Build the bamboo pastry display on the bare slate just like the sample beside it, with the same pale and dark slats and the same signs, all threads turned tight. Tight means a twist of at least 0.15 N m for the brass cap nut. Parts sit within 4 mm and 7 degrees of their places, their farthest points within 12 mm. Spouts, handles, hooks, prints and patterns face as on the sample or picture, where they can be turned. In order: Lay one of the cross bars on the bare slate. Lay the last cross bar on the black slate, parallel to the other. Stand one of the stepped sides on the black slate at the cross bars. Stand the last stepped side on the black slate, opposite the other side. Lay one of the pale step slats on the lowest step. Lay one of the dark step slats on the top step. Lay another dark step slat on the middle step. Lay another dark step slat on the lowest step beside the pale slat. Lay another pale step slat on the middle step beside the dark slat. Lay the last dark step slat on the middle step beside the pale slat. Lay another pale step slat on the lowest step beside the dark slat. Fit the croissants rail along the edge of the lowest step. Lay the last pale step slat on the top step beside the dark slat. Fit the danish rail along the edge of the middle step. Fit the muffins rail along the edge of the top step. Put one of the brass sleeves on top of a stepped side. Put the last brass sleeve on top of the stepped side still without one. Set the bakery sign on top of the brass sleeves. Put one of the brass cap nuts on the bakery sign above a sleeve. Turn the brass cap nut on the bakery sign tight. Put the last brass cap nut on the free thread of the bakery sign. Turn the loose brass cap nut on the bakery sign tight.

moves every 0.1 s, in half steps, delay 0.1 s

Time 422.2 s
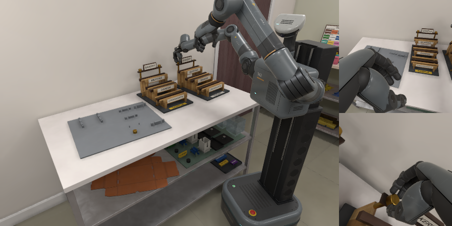C529 R513626702513599510448498585021t516530623i525568624m506568624r487542559e599560632 L536549495529585544591490459030t517476623i526430625m506430624r485430621e596566418

R506498501500424502500m500499500
R506498501500426500500m500498500
R504500501500424498500i500498499
R504500501500424498500m500499500
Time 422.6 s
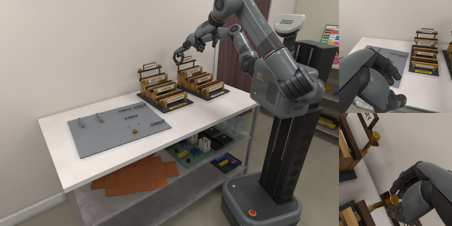C529 R513626702502599514405497533021t516530622i525568624m506568624r487542559e605562635 L536549495529585544591490459030t517476623i526430625m506430624r485430621e596566418

R502500498500444500500
R500498498500472502500t501497501i500501500m500502501r500499505
Rt501501501i500503501r500499508
Rr500499507
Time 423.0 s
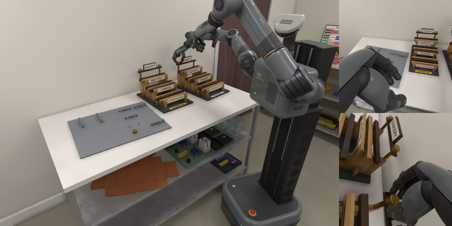C529 R513626702496599513400497494020t516530622i525567624m506567624r487542559e602569638 L536549495529585544591490459030t517476623i526430625m506430624r485430621e596566418

hold
Rt500503500
Rt500503500
Rt500501500i500498500m500499500
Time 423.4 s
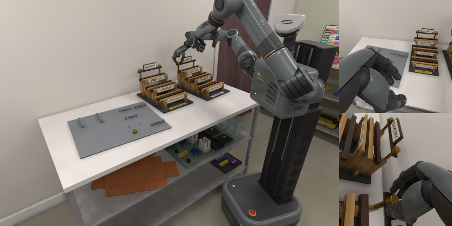C529 R513626701495599513400496492022t517531623i526570625m506569625r487540566e601569638 L536549495529585544591490459030t517476623i526430625m506430624r485430621e596566418

Rt501516495i499491498m500491497r500500498
Rt503529487i499484495m500485494r500500497
Rt505535482i499482494m500482492
Rt505533483m500484493r500500497
Rt505533483i499483494m500482492r500500497
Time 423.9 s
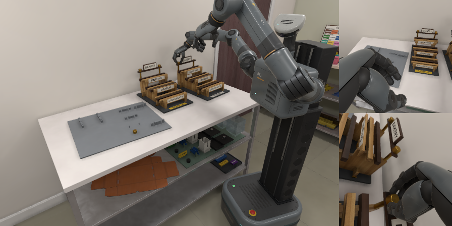C529 R513626701495599513400496492015t517535622i525566624m506566624r487540564e602569638 L536549495529585544591490459030t517476623i526430625m506430624r485430621e596566418

Ri499482494m500482493
Rr500500497
hold
hold
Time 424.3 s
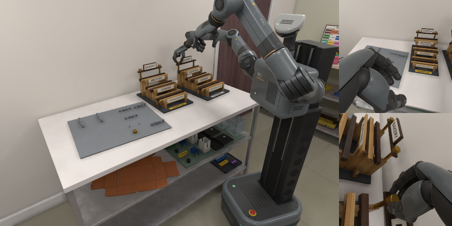C529 R513626701495599513400496492014t517535622i525566624m506566624r487540561e602569638 L536549495529585544591490459030t517476623i526430625m506430624r485430621e596566418

R500500500500514498500r500501498
R498500500500532498500
R498500500500542500500
R498500500500542500500r500501499
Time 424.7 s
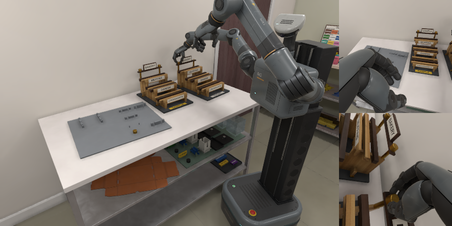C529 R513626701498599514400497503014t517535622i525566624m506566624r487541558e603567638 L536549495529585544591490459030t517476623i526430625m506430624r485430621e596566418

R496502499500542500500
R496502499500542500500
R496500501500542500500
R496502501500540500500
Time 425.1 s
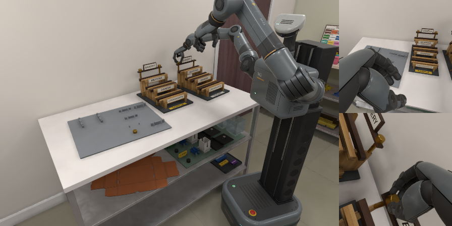C529 R513626701503599514406498534014t516535622i525565624m506566624r487542557e605562635 L536549495529585544591490459030t517476623i526430625m506430624r485430621e596566418

R498502502500542500500
R498502502500542500500
R499502504500542500500
R499502504500542500500t508535483i499486495m500482492r500501499
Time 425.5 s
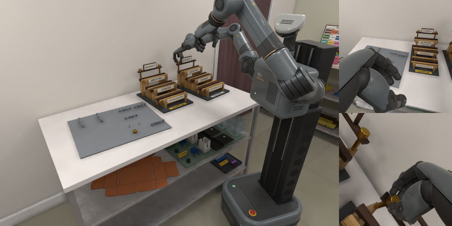C529 R513626701507599513421498561014t515534622i525564624m506566624r487542557e603559633 L536549495529585544591490459030t517476623i526430625m506430624r485430621e596566418

R499502504500542500500
R499502504500542500500
R499502504500542500500
R499502504498544500500
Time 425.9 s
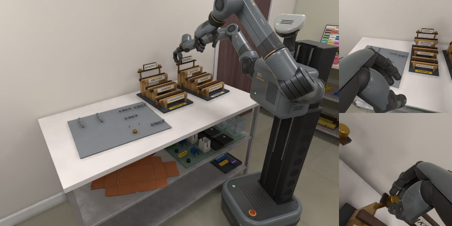C529 R513626702511599511443497582014t514534623i525564624m506566624r486543556e599560633 L536549495529585544591490459030t517476623i526430625m506430624r485430621e596566418

R500502502498542500500
R502502502500542500500
R502502502500542500500t510535482m500481491
R502500502500542500500
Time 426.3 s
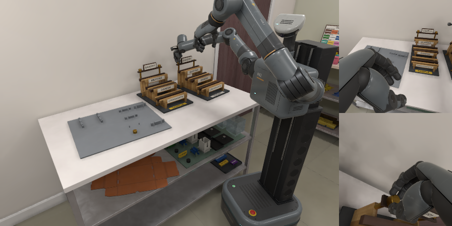C529 R512626702514599507470497596014t513534622i525563623m506567624r486543556e595568636 L536549495529585544591490459030t517476623i526430625m506430624r485430621e596566418

R504502503500530500500
Rt512535482
hold
R502498500500500500500
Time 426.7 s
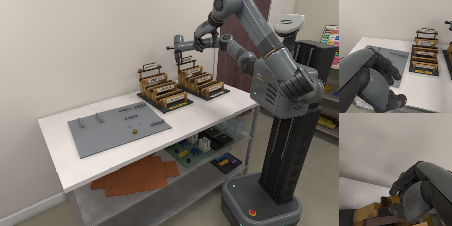C529 R512626702516599505490497599014t513534622i525563623m506566624r486543556e592578639 L536549495529585544591490459030t517476623i526430625m506430624r485430621e596566418

hold
Rt513535482
hold
hold
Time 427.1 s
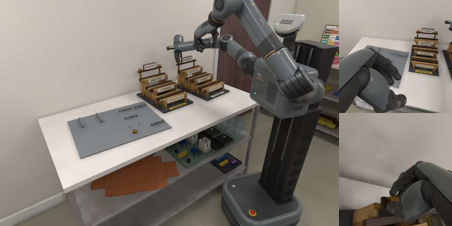C529 R511626702515599505490497599012t521536622i525562623m506566624r486543556e592578639 L536549495529585544591490459030t517476623i526430625m506430624r485430621e596566418

Rt500528486m500480491
Rt496526486i499489496m500480492
R502498500500500500500
hold
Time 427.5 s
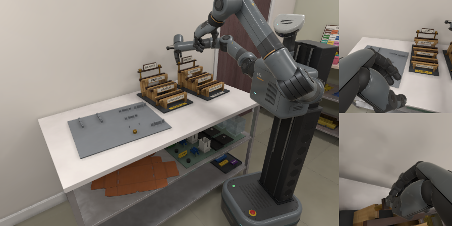C529 R511626702515599505490497599002t525543620i525558622m506566624r486543556e592578639 L536549495529585544591490459030t517476623i526430625m506430624r485430621e596566418

Rt498527485m500478491
hold
Rt500526486m500479491
Rt499513494i500496499m500490496
Rt500498501i500499500m500501500
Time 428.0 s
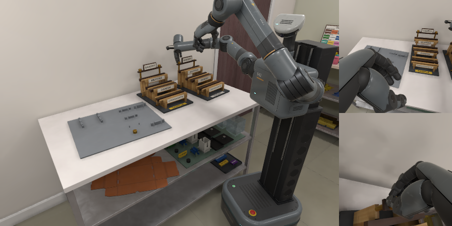C529 R511625702515599505491497600001t524543620i524556622m506566625r486543556e592579639 L536549495529585544591490459030t517476623i526430625m506430624r485430621e596566418

Rt499495501i500501500
Rt498494501i500501500m500503500
Rt498494501i500502500m500503500
Rt498493501i500503500m500504500
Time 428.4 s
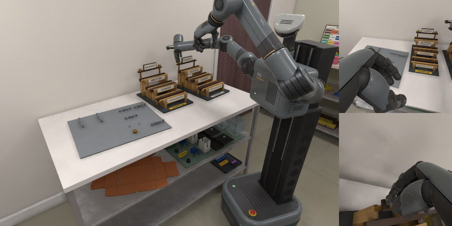C529 R511625702515599505491497600002t527545619i525559623m506568625r486543556e592579639 L536549495529585544591490459030t517476623i526430625m506430624r485430621e596566418

Rt494484503i501509501m500504500r500498504
Rt491481504i501511502m500501500r500499505
Rt490480503i501509502m500498500r500499505
Rt492489502i500503501m500497500r500499506
